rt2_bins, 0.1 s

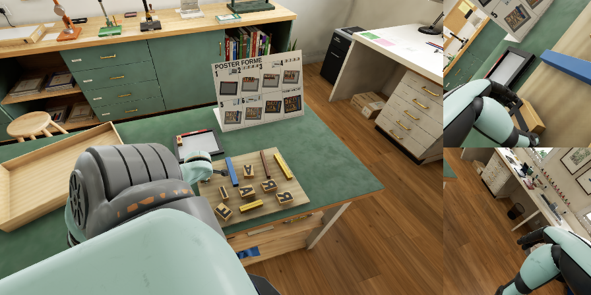R 413 -224 1061, 0 0 -100, 100 0 0, 81, tips 13 -10 103, 18 89 104, 3 90 105. L 198 520 828, 0 0 -100, -34 -94 0, 48, tips 13 -8 105, 18 -69 106, 3 -69 105. Base. Head 61 46. Camera 48 71 1476, 31 61 -73, 88 -48 -3

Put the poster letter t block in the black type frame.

0 128 128 128 128 128 128 0 128 128 128 128 128 128 128 128 128 127 128 129 128 128 128 152 128 131 128 128 129 128 128 124 128 128 128 128 128 128
